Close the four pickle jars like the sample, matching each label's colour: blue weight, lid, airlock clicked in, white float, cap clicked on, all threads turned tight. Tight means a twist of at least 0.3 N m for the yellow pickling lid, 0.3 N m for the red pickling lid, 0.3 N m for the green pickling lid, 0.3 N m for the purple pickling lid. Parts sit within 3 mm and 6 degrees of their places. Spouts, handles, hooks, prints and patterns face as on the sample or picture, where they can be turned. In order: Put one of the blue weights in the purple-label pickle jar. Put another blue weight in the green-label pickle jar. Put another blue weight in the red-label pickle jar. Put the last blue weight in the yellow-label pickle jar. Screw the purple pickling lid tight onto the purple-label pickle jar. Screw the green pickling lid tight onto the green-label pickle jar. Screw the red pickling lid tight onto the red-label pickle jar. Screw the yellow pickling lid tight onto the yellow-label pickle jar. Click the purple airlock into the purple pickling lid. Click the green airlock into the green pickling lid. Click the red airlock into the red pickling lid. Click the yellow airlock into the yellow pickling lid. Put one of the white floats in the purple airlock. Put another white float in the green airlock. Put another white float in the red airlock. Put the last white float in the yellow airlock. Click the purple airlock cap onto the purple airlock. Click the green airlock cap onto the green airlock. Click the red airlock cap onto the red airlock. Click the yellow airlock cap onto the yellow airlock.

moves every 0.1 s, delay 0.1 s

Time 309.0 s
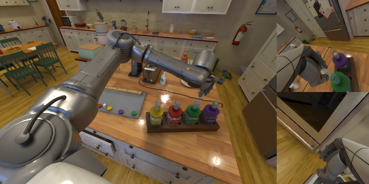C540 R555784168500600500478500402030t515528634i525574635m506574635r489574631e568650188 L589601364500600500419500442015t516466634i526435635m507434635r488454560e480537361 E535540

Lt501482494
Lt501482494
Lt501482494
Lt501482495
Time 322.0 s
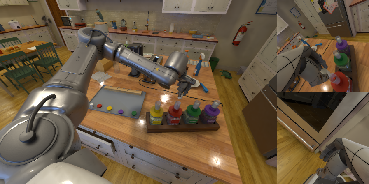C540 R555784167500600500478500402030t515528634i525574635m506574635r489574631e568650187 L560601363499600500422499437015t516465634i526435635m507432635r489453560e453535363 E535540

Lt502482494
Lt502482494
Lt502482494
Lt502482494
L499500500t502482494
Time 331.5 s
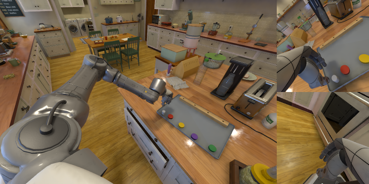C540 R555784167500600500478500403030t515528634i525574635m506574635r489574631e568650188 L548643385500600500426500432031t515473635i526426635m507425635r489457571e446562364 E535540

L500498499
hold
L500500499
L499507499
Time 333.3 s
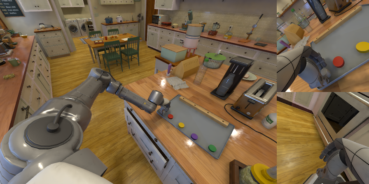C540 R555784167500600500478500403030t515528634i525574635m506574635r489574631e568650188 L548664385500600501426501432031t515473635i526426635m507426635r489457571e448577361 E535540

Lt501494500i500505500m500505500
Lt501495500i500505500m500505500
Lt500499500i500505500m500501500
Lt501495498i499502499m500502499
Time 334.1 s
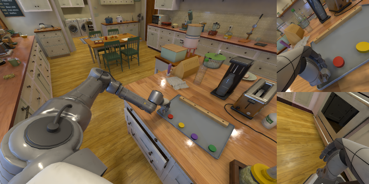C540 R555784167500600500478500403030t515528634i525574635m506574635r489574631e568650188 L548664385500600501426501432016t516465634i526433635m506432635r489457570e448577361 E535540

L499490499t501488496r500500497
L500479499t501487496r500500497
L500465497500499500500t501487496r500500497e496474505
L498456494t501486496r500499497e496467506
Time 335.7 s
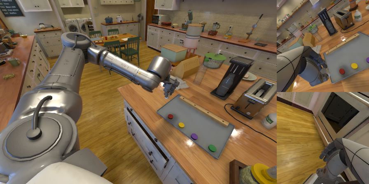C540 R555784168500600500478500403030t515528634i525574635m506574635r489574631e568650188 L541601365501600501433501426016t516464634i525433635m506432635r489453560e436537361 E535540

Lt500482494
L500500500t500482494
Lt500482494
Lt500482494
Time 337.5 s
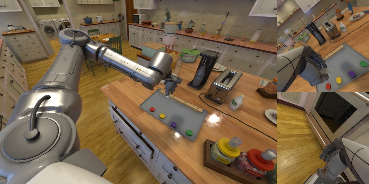C540 R555784167500600500478500403030t515528634i525574635m506574635r489574631e568650187 L541598363501600500434501425016t516464634i525434635m506432635r489453560e437535360 E535540

Lt498482494 B484446424
Lt498482494 B485450429
Lt498482494 B487455436
Lt498482494 B490463448
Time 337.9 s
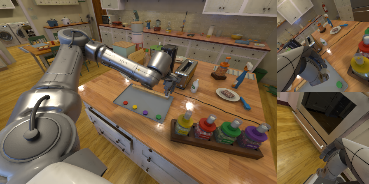C540 R554784168500600501478500402030t515528634i525574635m506574635r489574631e567650188 L540597364500600501434501425016t516464634i525434635m506432635r489453560e435535361 E535540

Lt498483494 B493472462
Lt498483494 B496483477
Lt497483494
Lt497482494m500508497
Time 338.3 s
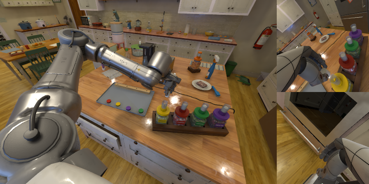C540 R554784168499600501478501403030t515528634i525574635m506574635r489574631e567650189 L540597364500600501434501425016t516465634i525434635m506432635r489453560e434535362 E535540

Lt497482494
Lt497482494
Lt497482494
Lt497482494
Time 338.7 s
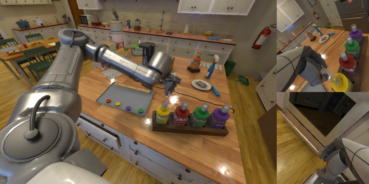C540 R556784167500600500478500403030t515528634i525574635m506574635r489574631e569650187 L541598364501600500434501425016t516465634i525434635m506432635r489453560e437535360 E535540

Lt497482494
Lt497482494
Lt497482494
Lt497482494
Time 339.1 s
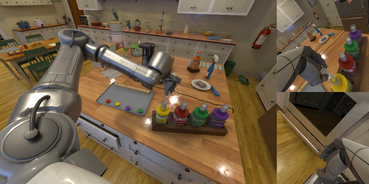C540 R555784168500600500478500402030t515528634i525574635m506574635r489574631e568650188 L541598364501600501434501425016t516465634i525434635m506432635r489453560e436535361 E535540

Lt496482494
L498504500500505500500t496482494
L496510502500510500500t496482494
L495512503500509501500t496482494
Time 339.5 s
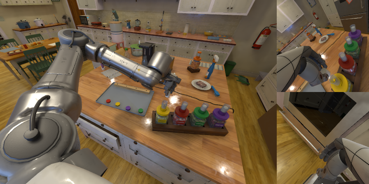C540 R555784168500600500478500403030t515528634i525574635m506574635r489574631e568650188 L541598364501600501432501427016t516465634i525434635m506432635r489453560e435535361 E535540

L496510502499505500500t496482494
L498506500t496483494
L499502499500500500500t496483494
Lt496483494
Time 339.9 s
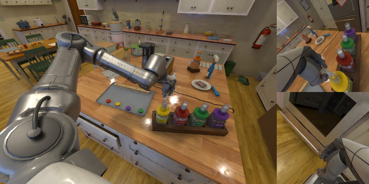C540 R555784167500600500478500403030t515528634i525574635m506574635r489574631e568650188 L539603365500600499426500433016t516465634i525434635m506432635r489453560e433538360 E535540

Lt496482494
Lt496482494
Lt495483494
L500499500t495483494
Lt495483494
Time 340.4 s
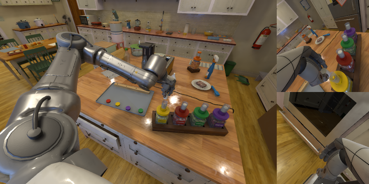C540 R555784167500600500478500402030t515528634i525574635m506574635r489574631e568650188 L539603365500600500426500433016t516465634i525434635m506432635r489453560e433538361 E535540

Lt495482494
Lt495483494
Lt495483494
Lt495483494
L500502498t495483494
L500508496t495483494
L500513495t494483494
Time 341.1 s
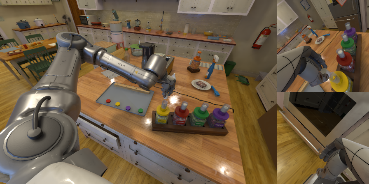C540 R555784168500600500478500403030t515528634i525574635m506574635r489574631e568650188 L539603365500600500426500433016t516465634i525434635m506432635r489453560e433538361 E535540

L500512496t494483494
L500509498t494483494
L500508499t494483494
L499507499t494483494
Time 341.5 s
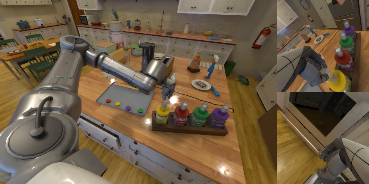C540 R555784167500600500478500403030t515528634i525574635m506574635r489574631e568650188 L540608364500600500426500433016t516465634i525434635m506432635r489453560e433541361 E535540

L499507499t494483494
L500508498t494483494
L500510498t494483494
L500509499t494483494
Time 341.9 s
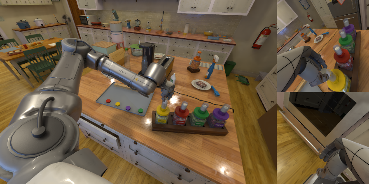C540 R555784168500600500478500403030t515528634i525574635m506574635r489574631e568650188 L540611364500600500426500432016t516465634i525434635m506432635r489453560e434544362 E535540

L499505499t494483494
Lt494483494
Lt494483494
Lt494483494
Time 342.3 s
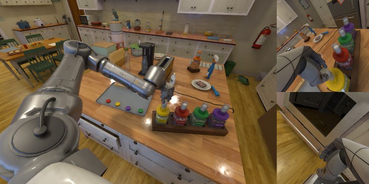C540 R555784167500600500478500402030t515528634i525574635m506574635r489574631e568650188 L539614364500600500426500433016t516465634i525434635m506432635r489453560e434546362 E535540

Lt496490497i499505498m500505498
Lt499498500i500501500m500501500
Lt500501500i500499500m500499500
hold
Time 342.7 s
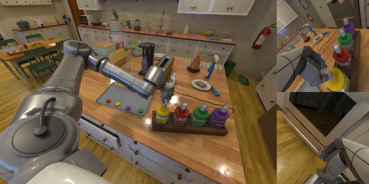C540 R555784167500600500478500403030t515528634i525574635m506574635r489574631e568650188 L539614364500600500426500433018t516466634i526433635m506432635r489453560e434546362 E535540

Li500499500m500499500
Lt500500499i500499500m500499500
Lt499504500i500496500m500496500
Lt499509500i500491500m500491500r500502504
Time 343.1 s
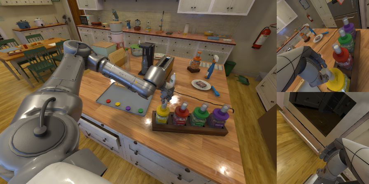C540 R555784168500600500478500403030t515528634i525574635m506574635r489574631e568650188 L539614364500600500426500433020t516467634i526431635m506430635r489453560e434546362 E535540

Lt498511500i500489500m500489500r500503507
Lt498510500i500489500m500490500r500503507
Lm500495500r500501506
Li500497500r500500504
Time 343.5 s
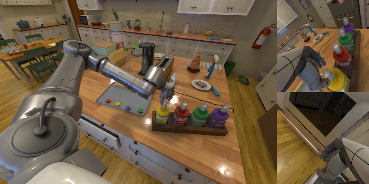C540 R555784168500600500478500403030t515528634i525574635m506574635r489574631e568650188 L539614364500600500426500433044t514479634i526419635m506418635r489457567e434546362 E535540

Lr500500503
Lt500501500
L499495499
L498486500500498500500e499489499
L490479504500492500500e494484497
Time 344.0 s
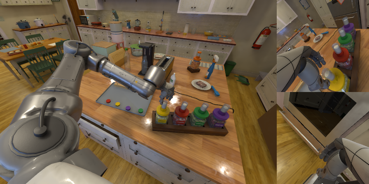C540 R555784167500600500478500403030t515528634i525574635m506574635r489574631e568650188 L539614364500600500426500433047t513481634i526417635m506417635r489457571e434545362 E535540

L475479512500482500500e485485494
L461486520501472500500e477490493
L451495525500466500500e476495492
Re499500501 L448503528500464500500e478498492
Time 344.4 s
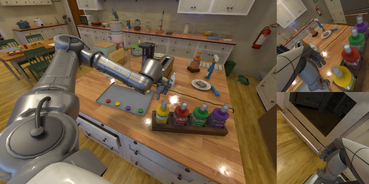C540 R555784168500600500478500402030t515528634i525574635m506574635r489574631e568650188 L530606369500600500443500418047t513481634i526417635m506417635r489457571e428540360 E535540

L448511529500463501500e483500493
Re503501498 L451520527500463501500
L455529524500462501500
L459537522501462501500
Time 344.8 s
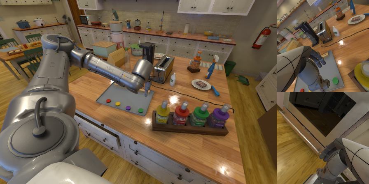C540 R555784167500600500478500402030t515528634i525574635m506574635r489574631e569650187 L510610381501600499491500400047t513481634i526417635m506417635r489457571e420539356 E535540

L461543521501463501500
L462544520500463501500
L463545519500463501500
L465543518500464501500
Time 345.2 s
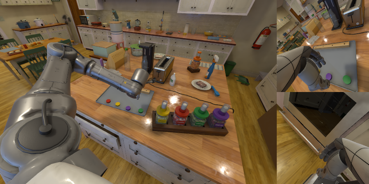C540 R555784168500600500478500403030t515528634i525574635m506574635r489574631e568650188 L494627390501600500542499409048t513481634i526417635m506417635r489457571e420548357 E535540

L468539516500468501500e510520504
L473532513501475501500
L480524510501486501500
L486515506
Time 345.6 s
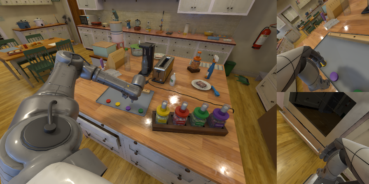C540 R555784167500600500478500402030t515528634i525574635m506574635r489574631e568650188 L480643397501600500577499437048t513481634i526417635m506417635r489457571e422556358 E535540

L493507502
L498501499
hold
hold
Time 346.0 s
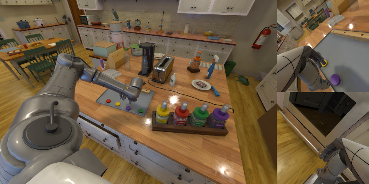C540 R555784167500600500478500402030t515528634i525574635m506574635r489574631e568650188 L477647399500600500580500440048t513481634i526417635m506417635r489457571e422558358 E535540

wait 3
L501498499
hold
hold
L500499498
L500500498
L501515497
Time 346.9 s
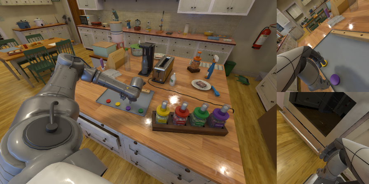C540 R555784167500600500478500403030t515528634i525574635m506574635r489574631e568650188 L477647399500600500580500440048t513481634i526417635m506417635r489457571e422558358 E535540

L502534496
L502544496e513526502
L501540498e512523501
L501530498e508518500
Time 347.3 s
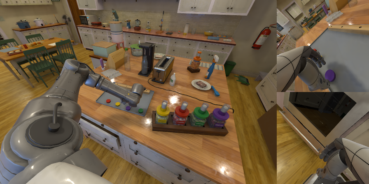C540 R555784167500600500478500402030t515528634i525574635m506574635r489574631e568650188 L478661398500600500580500440048t513481634i526417635m506417635r489457571e425565358 E535540

L500521498e507515500
L500510498
L500503498
hold
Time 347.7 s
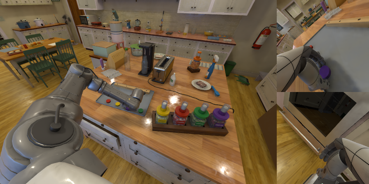C540 R555784167500600500478500403030t515528634i525574635m506574635r489574631e568650188 L478668398500600500580500440048t513481634i526417635m506417635r489457571e428571359 E535540

hold
L500499499t500499500m500501500
Lt501496500i500504500m500504500
Lt501495500m500505500
Li500504500m500505500
Lt501496500i500504500m500505500
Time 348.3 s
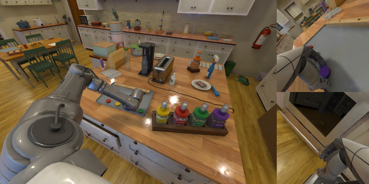C540 R555784167500600500478500403030t515528634i525574635m506574635r489574631e568650188 L478668398500600500580500440042t514479634i526420635m506421635r489457571e427571359 E535540

Lt501496500i500504500m500505500
Li500504500m500505500
Lt500501500i500504500m501500500
Lt500494499i500502500m500502499
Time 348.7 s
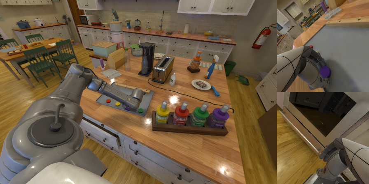C540 R555784168500600500478500403030t515528634i525574635m506574635r489574631e568650188 L478668398500600500580500440035t514476634i526424635m506425636r489457571e427571359 E535540

Lt501485497i499505499m500506498r500499497
Lt502477495i499508498m499510497r500500497
L500491499t502478495i499509498r500500497
L500480499500501500500t502478494i499511497m500511496r500500497
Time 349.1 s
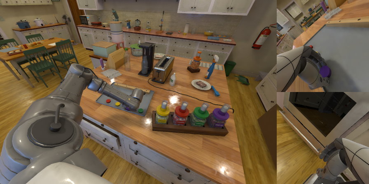C540 R555784168500600500478500403030t515528634i525574635m506574635r489574631e568650188 L478668398500600500580500440033t514474634i526425635m507426635r489456569e427571359 E535540

L504465498500504500500t502479494r500500497
L509454496500509500500t502479494i498511497r500500497
L519447493500515500500t502479494r500499497e494469501
L529444491500519500500t502479494r500499497e499469502
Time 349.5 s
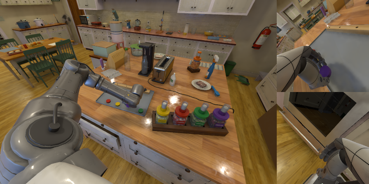C540 R555784167500600500478500403030t515528634i525574635m506574635r489574631e568650188 L479656397500600500576500435032t515474634i526426635m507426635r489456565e424564358 E535540

L536445489500521500500t502479494r500499497e505472503
L539445488499521500500t502479494
L540446488499521500500t502479494r500499498
L542448488500521500500t502479495
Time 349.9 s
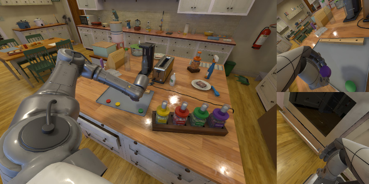C540 R555784168500600500478500402030t515528634i525574635m506574635r489574631e568651189 L493634394500600500555500417032t515474634i526426635m507426635r489455562e425552359 E535540

L544450487500522500500t502479495r500498499e516478504
Re502500498 L546451486500522500500t502479495e519478504
L550460484500521500500t502478495m500511497e526482505
Re502500498 L556470483500521500500t502478494
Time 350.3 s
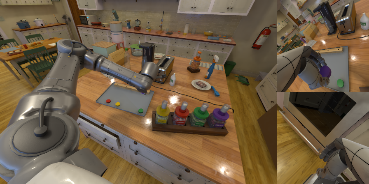C540 R555784168500600500478500402030t515528634i525574635m506574635r489574631e568651188 L510614389500600500527500404032t514474634i526426635m507426635r489453560e430543361 E535540

L561480482500522500500t502478494
L563488482500522499500t502478494
L564494481500521499500t502478494
L564495481500521499500t502478494
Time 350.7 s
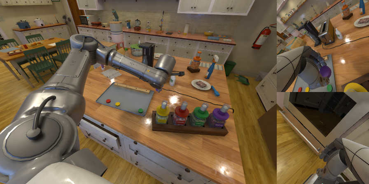C540 R555784168500600500478500402030t515528634i525574635m506574635r489574631e568650188 L534605383499600500497500400032t514474634i526426635m507426635r489453560e445540364 E535540

L564496481500521499500t502478494e545502501
L565496481500522499500t502478494e547500498
L564496481500522499500t502478494
L564496481500521499500t502478494
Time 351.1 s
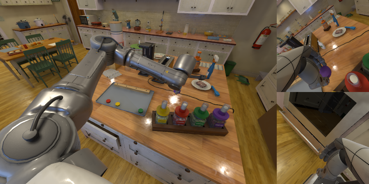C540 R555784167500600500478500403030t515528634i525574635m506574635r489574631e568650188 L561603375499600500467500406032t514474634i526426635m507426635r489453560e464541364 E535540

L564496482500521499500t502478494
L564496482500521498500t502478494e547503489
L563496482500521498500t502478494e547502486
L563496482500522499500t502478494e547504483
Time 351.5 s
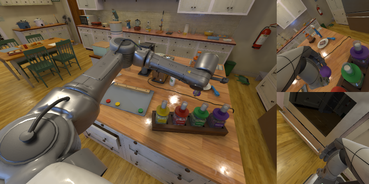C540 R555784167500600500478500402030t515528634i525574635m506574635r489574631e568650188 L587601368499600500440499420032t514474634i526426635m507426635r489453560e484542361 E535540

L564496482500522499500t502478494e549506479
L563497482500521498500t502478494e549506476
L556499484500518498500t502478494
L547502487500515498500t502478494
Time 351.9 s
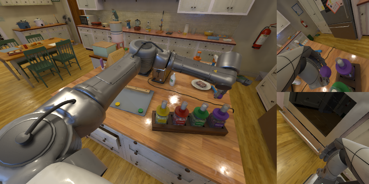C540 R555784167500600500478500402030t515528634i525574635m506574635r489574631e567650188 L614600361499600500419499442032t514474634i526426635m507426635r489453560e504543353 E535540

L531509492501510498500t502478494
L515514496t502478494
L503512500500500499500t502478494
L499505501t502478494
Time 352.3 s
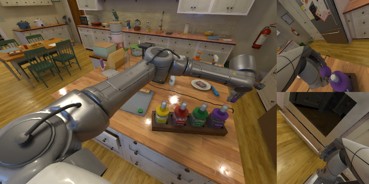C540 R554784168500600501478500403030t515528634i525574635m506574635r489574631e566651189 L628604357499600500411500455032t514474634i526426635m507426635r489453560e516547345 E535540

Lt502478494
Lt502478494
Lt502478494
Lt502478494
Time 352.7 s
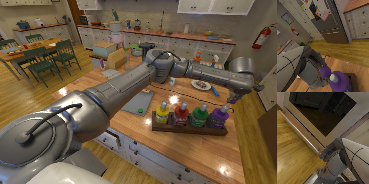C540 R555784167500600501478500402030t515528634i525574635m506574635r489574631e567651188 L629605357500600500411500455032t514474634i526426635m507426635r489453560e517548344 E535540

L497500500t502478494
L496500501t502478494
L496499501t502478494
Lt502478494
Lt502478494
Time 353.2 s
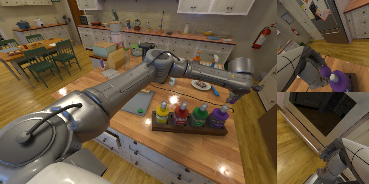C540 R555784167500600500478500403030t515528634i525574635m506574635r489574631e567651188 L628605358500600500411500454032t514474634i526426635m507426635r489453560e516549345 E535540

L498499499t502478494
L498501500499500499500t502478494
L496509502495500497500t502478494
L495517505491500495500t502478494
L495519505492500496500t502478494
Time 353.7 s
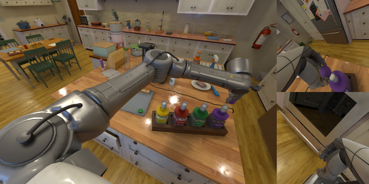C540 R555784168500600501478500403030t515528634i525574635m506574635r489574631e567651189 L628607358501600497411500454032t514474634i526426635m507426635r489453560e515550346 E535540

L497514502t502478494
L499509499t502478494
L499507497t502478494
L499504496501500500500t502478494
